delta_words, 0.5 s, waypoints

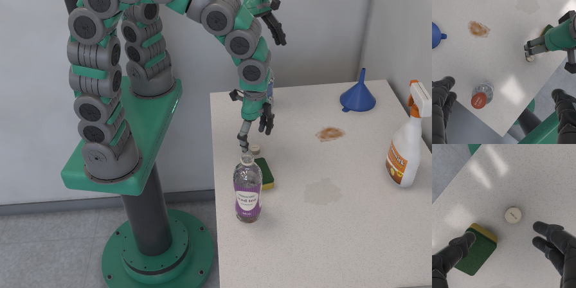R 60 788 903, 0 100 0, 62 0 78, 78, tips 0 -48 146, 12 47 146, -12 47 147. L 94 609 1088, 14 95 -30, -76 -9 -64, 126, tips 0 75 145, 12 -74 147, -12 -74 147. Camera 861, -4 66 75, 100 6 0

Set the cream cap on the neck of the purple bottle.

R left 1 away 22 ccw 11 open 1t500500500i500500500m500500500 L right 0
